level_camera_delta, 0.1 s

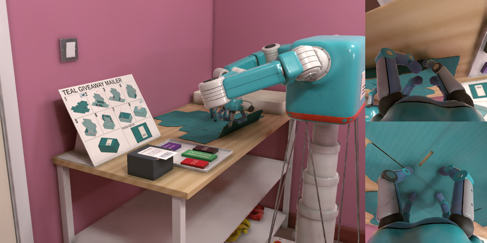R 189 520 1928, -1 100 -1, -60 -1 -80, 70, tips 0 -42 123, 42 0 123, 0 41 123, -42 0 123. L 198 468 1607, -15 98 10, -4 9 -99, 6, tips 0 0 123, 20 0 91, 0 -19 91, -20 0 91. Base. Camera 535, 0 27 96, 100 0 0

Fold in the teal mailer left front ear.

R502515500500500500501t500500500i499500501m500500500r499500501 L490515507500500500501t500500500i500500501m500500500r500500501 B500500500
